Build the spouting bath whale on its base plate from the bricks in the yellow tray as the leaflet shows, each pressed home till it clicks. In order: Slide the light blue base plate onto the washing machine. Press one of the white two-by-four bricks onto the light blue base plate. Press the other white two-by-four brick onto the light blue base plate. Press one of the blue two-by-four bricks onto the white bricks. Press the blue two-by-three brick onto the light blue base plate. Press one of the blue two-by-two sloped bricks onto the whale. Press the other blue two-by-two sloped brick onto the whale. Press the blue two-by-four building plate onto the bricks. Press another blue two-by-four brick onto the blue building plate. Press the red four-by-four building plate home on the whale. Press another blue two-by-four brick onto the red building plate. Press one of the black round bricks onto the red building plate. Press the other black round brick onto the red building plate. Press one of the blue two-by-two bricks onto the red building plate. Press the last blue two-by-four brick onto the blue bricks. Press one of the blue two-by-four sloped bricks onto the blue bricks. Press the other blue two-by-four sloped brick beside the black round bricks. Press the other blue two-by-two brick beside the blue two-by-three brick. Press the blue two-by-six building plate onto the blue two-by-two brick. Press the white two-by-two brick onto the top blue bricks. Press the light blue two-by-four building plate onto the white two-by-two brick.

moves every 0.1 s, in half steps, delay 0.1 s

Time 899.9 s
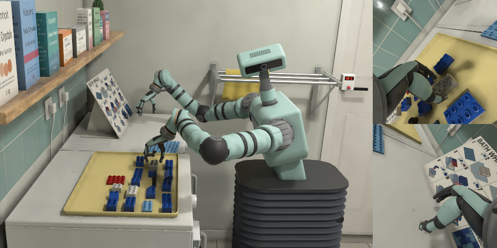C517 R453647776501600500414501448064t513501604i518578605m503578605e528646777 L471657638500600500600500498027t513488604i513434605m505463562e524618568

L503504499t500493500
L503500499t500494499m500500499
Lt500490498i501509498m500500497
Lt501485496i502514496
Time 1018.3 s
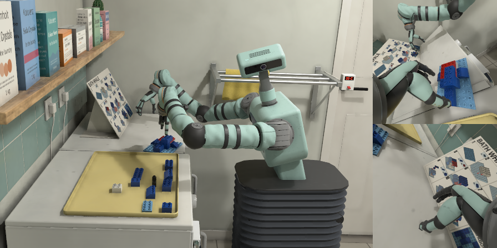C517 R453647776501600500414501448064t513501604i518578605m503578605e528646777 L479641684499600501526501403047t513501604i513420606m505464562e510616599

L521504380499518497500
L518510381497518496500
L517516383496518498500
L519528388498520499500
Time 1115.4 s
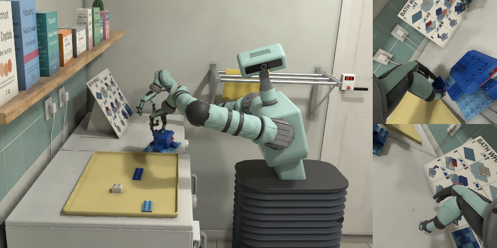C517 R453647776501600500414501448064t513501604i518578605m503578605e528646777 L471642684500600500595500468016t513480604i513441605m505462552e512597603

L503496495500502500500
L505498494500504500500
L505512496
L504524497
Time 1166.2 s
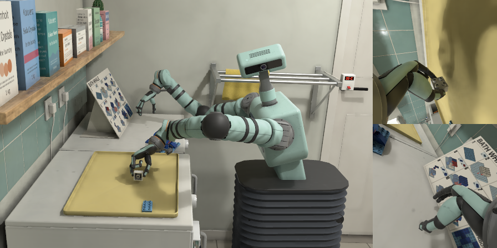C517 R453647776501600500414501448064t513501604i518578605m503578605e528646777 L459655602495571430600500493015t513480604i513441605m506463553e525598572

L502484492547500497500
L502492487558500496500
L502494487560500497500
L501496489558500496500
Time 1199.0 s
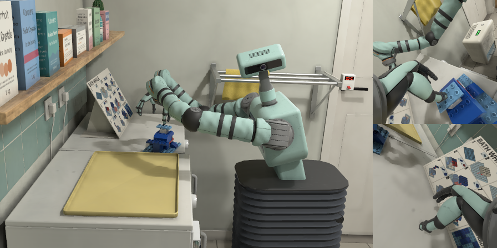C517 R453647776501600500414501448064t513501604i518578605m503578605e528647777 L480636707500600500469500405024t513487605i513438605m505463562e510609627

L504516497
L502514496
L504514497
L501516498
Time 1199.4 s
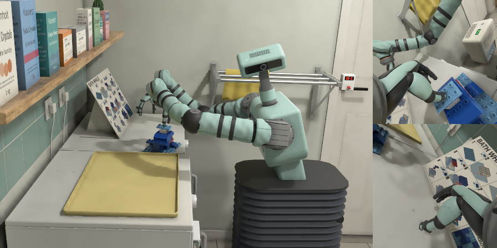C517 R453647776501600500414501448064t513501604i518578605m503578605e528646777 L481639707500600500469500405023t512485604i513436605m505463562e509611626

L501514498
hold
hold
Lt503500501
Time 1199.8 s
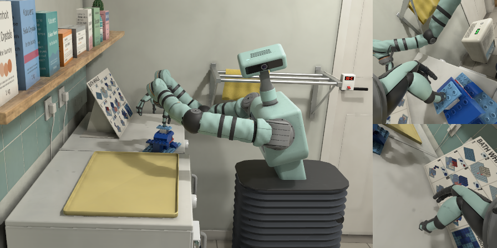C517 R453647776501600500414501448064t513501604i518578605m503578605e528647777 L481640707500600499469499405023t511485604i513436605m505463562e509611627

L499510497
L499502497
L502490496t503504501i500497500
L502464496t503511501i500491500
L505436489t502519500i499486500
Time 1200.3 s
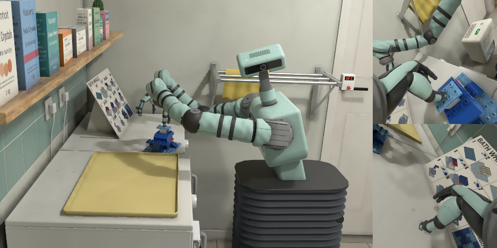C517 R453648776501600500414501448064t513501604i518578605m503578605e528647777 L480638707500600499469499405025t513486605i513435605m505463562e509611627

L518422460t500519499i500483500
L530420423t498513499i500487500
L535444392i500492499e503478394
L537478380e509496381
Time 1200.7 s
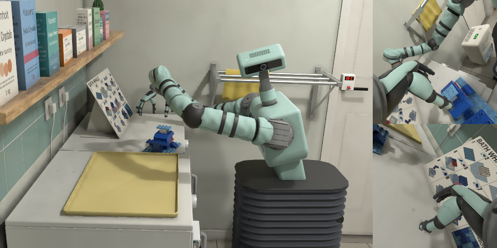C517 R453647776501600500414500448064t513501604i518578605m503578605e528646777 L484622696499600500469500405054t514507604i513416605m505463562e510604618

L535512392
L528530418
L516524455
L505508485
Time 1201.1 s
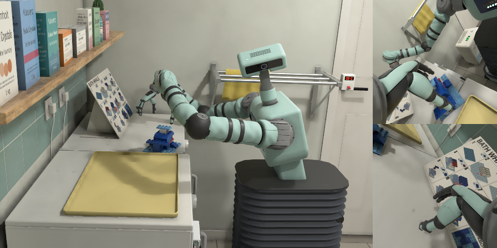C517 R453647776501600500414501448064t513501604i518578605m503578605e528646776 L491626675499600501469500405056t513507604i512415605m505463562e512606594

hold
hold
hold
hold
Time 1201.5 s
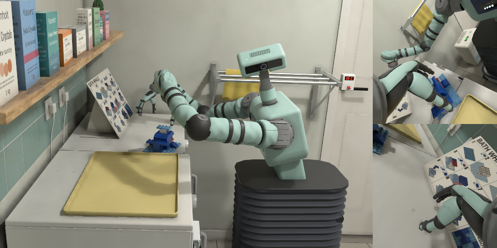C517 R453647776501600500414501448064t513501604i518578605m503578605e528646777 L491626675500600500469500405056t513507604i512414605m505463562e513607593

hold
hold
hold
hold
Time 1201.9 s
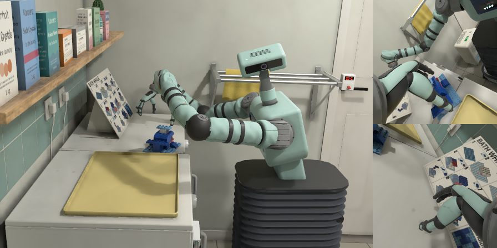C517 R453647776501600500414501448064t513501604i518578605m503578605e528646776 L491626675500600500469500405056t513507604i512414605m505463562e513607593

hold
hold
hold
hold
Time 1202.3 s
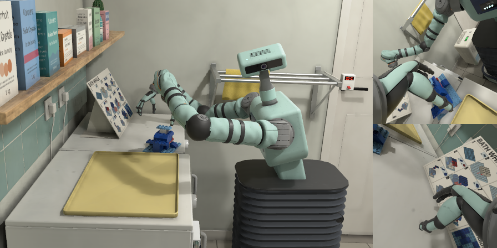C517 R453647776501600500414501448064t513501604i518578605m503578605e528646776 L491626675500600500469500405056t513507604i512414605m505463562e513607593

done
